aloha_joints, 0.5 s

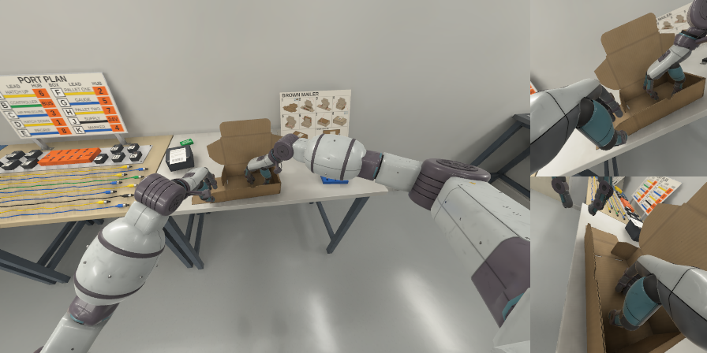R joints 85 38 -82 90 78 -46 -12, 745 -46 873, 0 0 -100, 49 87 0, 44, tips 22 26 152, 30 89 154, 6 92 154. L joints 33 31 -21 129 19 -79 40, 632 141 962, 20 -20 -96, -98 1 -20, 31, tips 21 -32 153, 30 -84 155, 6 -84 155. Torso joints 509. Base. Head -7 45. Camera 174 -10 1482, 70 -9 -71, -12 -99 0
[0.573, 0.537, -0.359, 2.247, 0.334, -1.382, 0.690, 0.26, 0.021, -0.032, 0.153, 0.030, -0.084, 0.155, 0.006, -0.084, 0.155, 1.478, 0.670, -1.432, 1.576, 1.367, -0.806, -0.206, 0.37, 0.022, 0.026, 0.152, 0.030, 0.089, 0.154, 0.006, 0.092, 0.154, 0.509, 0.000, 0.000, 0.000, -0.121, 0.786]

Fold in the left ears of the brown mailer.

[0.469, 0.563, -0.340, 2.200, 0.360, -1.283, 0.664, 0.31, 0.021, -0.029, 0.153, 0.030, -0.087, 0.155, 0.006, -0.087, 0.155, 1.469, 0.669, -1.436, 1.569, 1.360, -0.794, -0.212, 0.40, 0.021, 0.024, 0.153, 0.029, 0.091, 0.154, 0.006, 0.092, 0.154, 0.508, 0.000, 0.000, 0.000, -0.120, 0.786]
